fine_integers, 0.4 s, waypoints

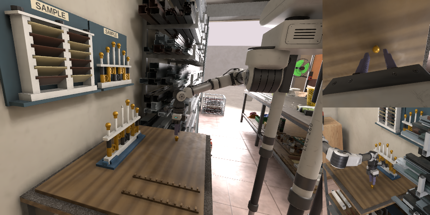R 582 -220 75, 0 0 -100, -5 -100 0, 40. Base. Camera 448 700 447, 24 -94 -24, -96 -26 4
58196,-21991,7451,31381,-844,6,3973,0,0,0

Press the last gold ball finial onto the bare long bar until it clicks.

58287,-21920,3528,31393,-847,5,3973,10,-1,0
